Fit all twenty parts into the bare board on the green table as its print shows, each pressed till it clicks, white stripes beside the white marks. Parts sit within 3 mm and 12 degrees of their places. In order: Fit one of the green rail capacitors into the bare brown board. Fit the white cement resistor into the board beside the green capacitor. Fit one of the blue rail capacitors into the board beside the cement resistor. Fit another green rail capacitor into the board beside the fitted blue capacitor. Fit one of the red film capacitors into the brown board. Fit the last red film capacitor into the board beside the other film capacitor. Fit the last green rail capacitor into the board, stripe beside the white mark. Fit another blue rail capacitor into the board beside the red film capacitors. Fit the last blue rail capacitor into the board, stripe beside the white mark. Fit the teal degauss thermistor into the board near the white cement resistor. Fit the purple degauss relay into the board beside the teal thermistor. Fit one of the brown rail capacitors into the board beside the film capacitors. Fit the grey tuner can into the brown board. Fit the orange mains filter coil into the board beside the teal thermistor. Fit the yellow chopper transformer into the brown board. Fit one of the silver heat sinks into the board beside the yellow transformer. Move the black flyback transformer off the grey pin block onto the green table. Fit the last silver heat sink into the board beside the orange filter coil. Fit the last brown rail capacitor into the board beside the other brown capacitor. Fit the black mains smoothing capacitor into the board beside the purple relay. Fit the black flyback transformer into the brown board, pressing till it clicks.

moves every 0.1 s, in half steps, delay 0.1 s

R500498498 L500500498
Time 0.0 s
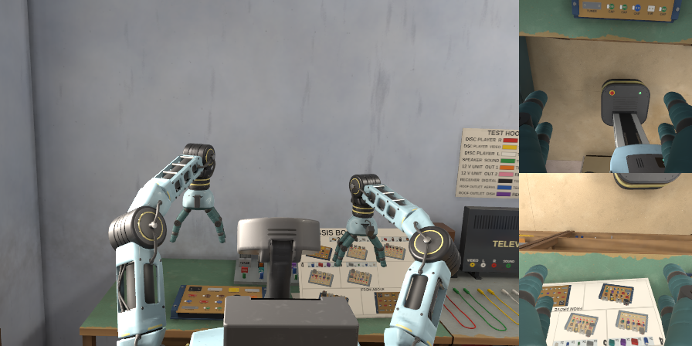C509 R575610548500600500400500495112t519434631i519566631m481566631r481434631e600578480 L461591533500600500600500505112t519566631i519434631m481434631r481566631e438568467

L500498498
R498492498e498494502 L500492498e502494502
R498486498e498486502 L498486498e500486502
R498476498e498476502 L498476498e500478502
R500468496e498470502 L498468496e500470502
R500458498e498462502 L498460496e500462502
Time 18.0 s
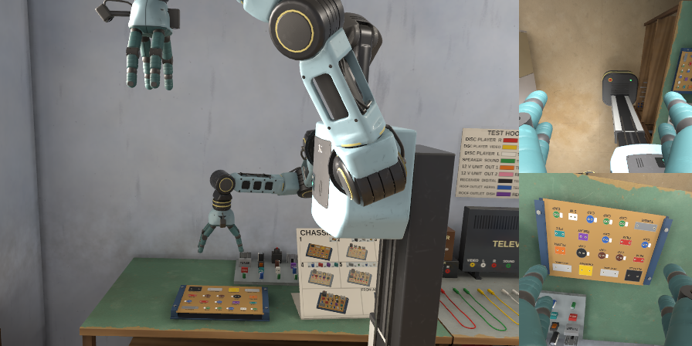C509 R471617588498600510401500484112t519434631i519566631m481566631r481434631e544565610 L452491444500600500496500600112t519566631i519434631m481434631r481566631e518468421

R534448626501458498500e557466514
R542456628503458499500
R549464628503460499500
R559472627503460499500
R570478624503462499500
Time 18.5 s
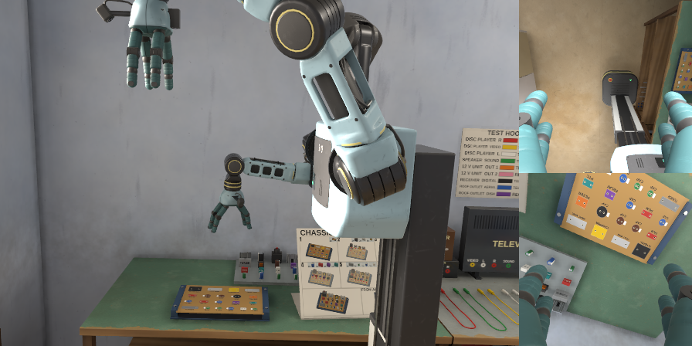C509 R477606616495600508411499453112t519434631i519566631m481566631r481434631e556559613 L452491444500600500496500600112t519566631i519434631m481434631r481566631e518468421

R580484619503464499500
R592490611503464499500
R602494606503466499500
R611500595503466499500
R619506586501468498500
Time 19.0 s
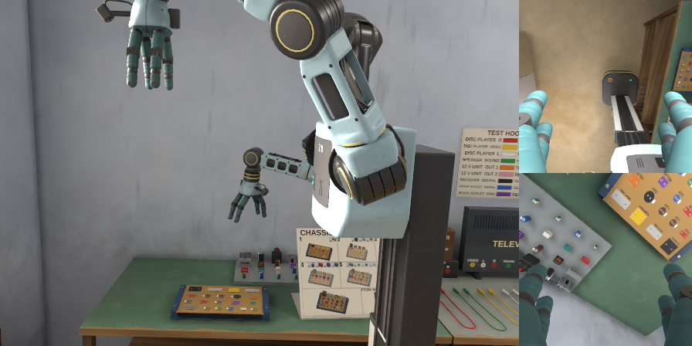C509 R493603639492600506427499432112t519434631i519566631m481566631r481434631e567559609 L452491444500600500496500600112t519566631i519434631m481434631r481566631e518468421

R626512574501468498500
R631516565502470497500e558506462
R636522554504472498500e553516455
R639528544503474499500e551518451
R639534533501474498500e542528446
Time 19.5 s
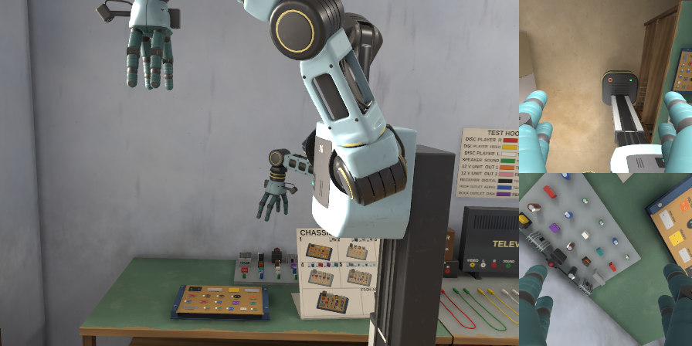C509 R518605654491599505443499418112t519434631i519566631m481566631r481434631e579560603 L452491444500600500496500600112t519566631i519434631m481434631r481566631e518468421

R640542524501474498500e541522448
R637550517501476498500e532528447
R631558511501478498500e527526448
R616562505499480497500e520522456
R599564499499482497500
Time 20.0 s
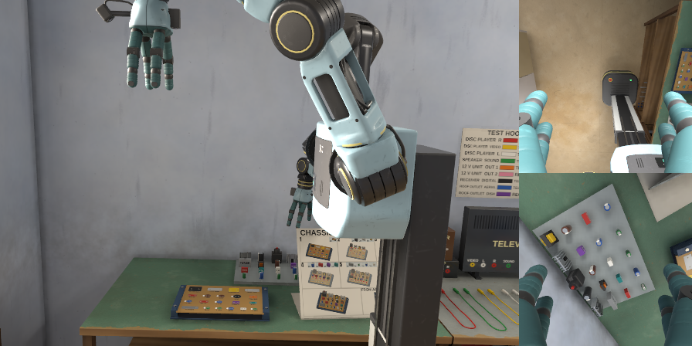C509 R544614660490599504459500409112t519434631i519566631m481566631r481434631e587565593 L453491444500600500496500600112t519566631i519434631m481434631r481566631e518468421

R575560496499486497500
R552550494501490498500
R530534497
hold
hold
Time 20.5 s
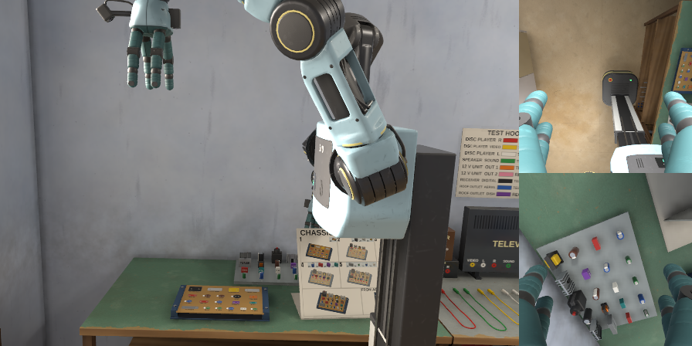C509 R556624660490599503466500406112t519434631i519566631m481566631r481434631e590567587 L453491444500600500496500600112t519566631i519434631m481434631r481566631e518468421

hold
hold
R494508494t500506500i500494500m500494500r500506500
R486520492500498500500t500512500i500488500m500488500r500512500
R475542487500494500500t500512500m500488500r500512500
R465562484500486500500t500511500i500489500m500489500r500511500
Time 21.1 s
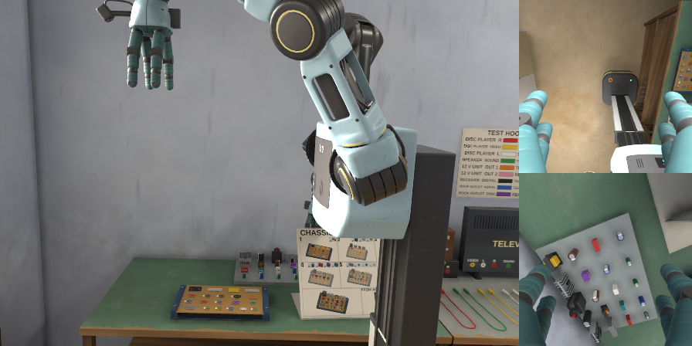C509 R556626660491600503467500406109t519438631i519563631m481563631r481437631e589567587 L453491444500600500496500600112t519566631i519434631m481434631r481566631e518468421

R459582480499476497500t500511500i500489500m500489500r500511500
R453594477499464497500t500511500i500489500m500489500r500511500
R454594475499456497500t500511500i500489500m500489500r500511500
R457586474499452497500t500511500i500489500m500490500r500511500
R463574476502452497500t500511500i500489500m500489500r500511500
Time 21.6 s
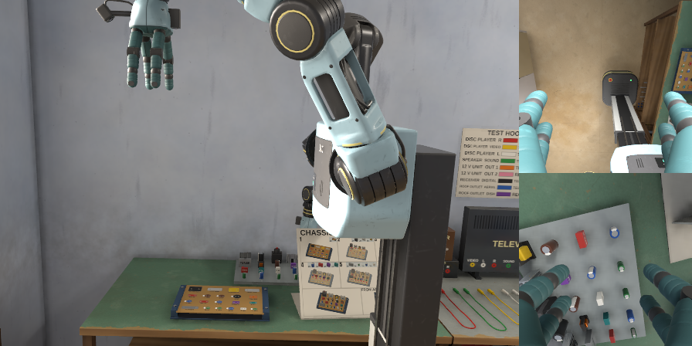C509 R549640657492600501481500402073t519456631i519546632m481545632r481455632e585572588 L452491444500600500496500600112t519566631i519434631m481434631r481566631e518468421

R468566476502452497500t500512500i500489500m500489500r500511500
R473554479502456497500t500512500i500489500m500489500r500511500
R478544482501460498500t500512500i500488500m500488500r500512500
R482532487501468498500t500506499i500488499m500488499r500512499
R486522489501474498500t500504499i500494499m500494499r500506499
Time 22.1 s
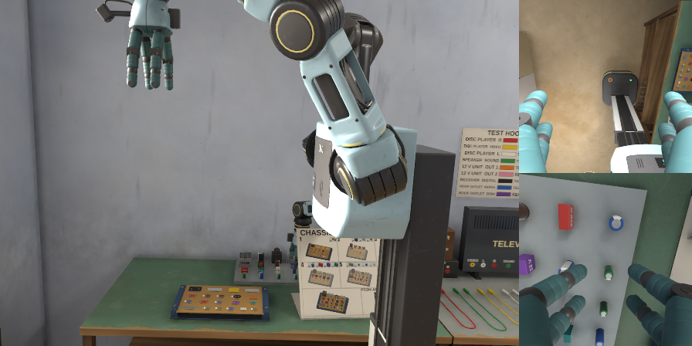C509 R541656652494600499516500401036t519476632i519528632m481528632r481472632e580574590 L452491444500600500496500600112t519566631i519434631m481434631r481566631e518468421

R491512492i500498499
R496504495500492500500t500507498i500491497m500491497r500509497
Rt500501500i500497500m500497500r500502500
Rt500507498i500487496m500487496r500513496
Rt500498501i500502501m500502501r500498501
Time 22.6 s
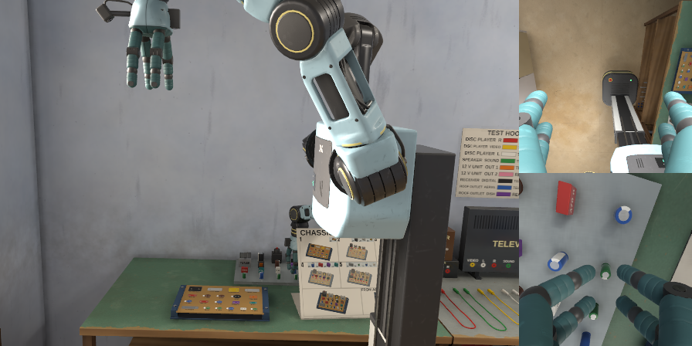C509 R539659651495600499528500404020t519483630i519519630m481519630r481481630e578574591 L452491444500600500496500600112t519566631i519434631m481434631r481566631e518468421

Rt500497501
R498500496
R487504494
R481512493i500501501
R481522493
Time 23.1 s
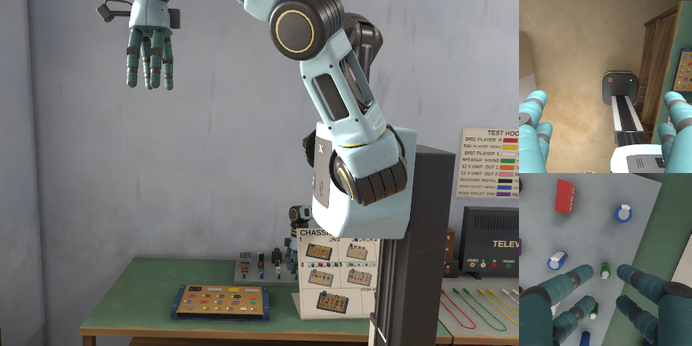C509 R538659650495600499528500404022t519481631i519519630m481519631r481481631e578575591 L452491444500600500496500600112t519566631i519434631m481434631r481566631e518468421

R487528494
R493528496
R498522496
hold
hold
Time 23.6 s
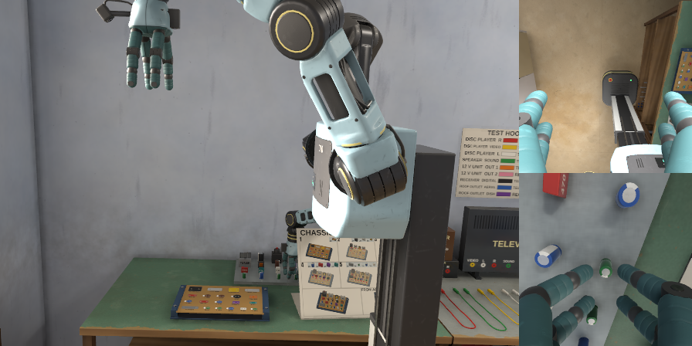C509 R535664650495600498528500404023t519480631i519520631m481520631r481481631e574577591 L452491445500600500496500600112t519566631i519434631m481434631r481566631e518468421

hold
Rt500504501i500495500m500496501r500504501
hold
Rt500505500i500494500m500496500r500504500
Rt500502499i500498499
